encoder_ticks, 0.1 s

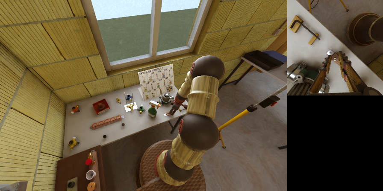R joints 40 19 39 102 15 19 -97, 411 -284 32, 7 5 -100, -69 72 -1, 26. Torso joints 257. Base. Camera 46 159 942, 57 -23 -79, -38 -93 0
2499,2262,2490,3210,2216,2268,940,26,257,0,0,2048

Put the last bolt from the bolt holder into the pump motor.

2498,2264,2490,3209,2217,2268,940,0,257,0,0,2048
